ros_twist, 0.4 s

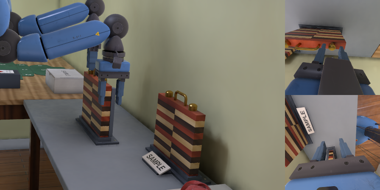R 489 -285 198, -1 0 -100, -100 0 1, 44. L 528 82 236, 1 0 -100, 11 99 0, 44. Base. Camera 85 -1489 520, 38 90 -23, 93 -37 9

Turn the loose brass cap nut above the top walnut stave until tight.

right_twist: {linear: {x: 0.000, y: 0.000, z: 0.000}, angular: {x: 0.00, y: 0.00, z: 0.00}}
right_gripper: {position: 0.044}
left_twist: {linear: {x: -0.014, y: 0.112, z: 0.059}, angular: {x: -0.05, y: -0.27, z: 0.32}}
left_gripper: {position: 0.044}
cmd_vel: {linear: {x: 0.000, y: 0.000}, angular: {z: 0.000}}
